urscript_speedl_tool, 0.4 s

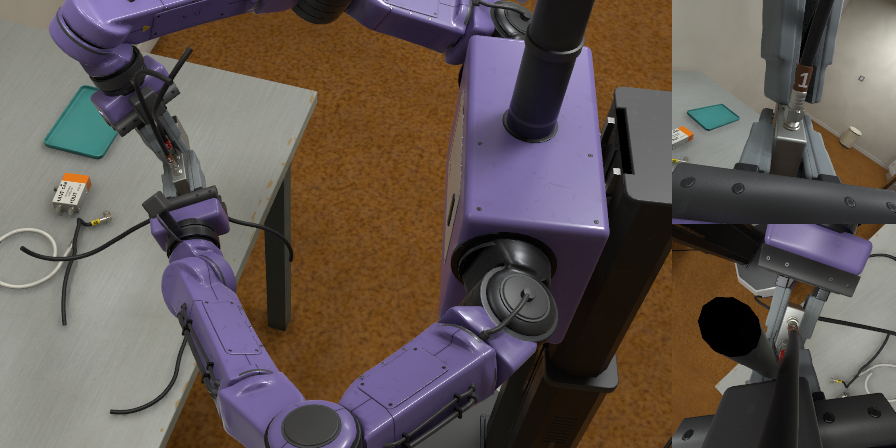R -191 897 848, 37 93 -7, -74 25 -63, 16. L -180 940 855, -21 0 98, 94 -26 20, 24. Camera 2049, 3 78 63, 100 -4 0

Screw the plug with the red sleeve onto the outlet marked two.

speedl(in_tool([0.003, 0.000, -0.002, -0.03, 0.00, 0.15]), a=5) # right
rq_move(255) # right
speedl(in_tool([0.000, 0.000, 0.000, 0.00, 0.00, 0.00]), a=5) # left
rq_move(254) # left
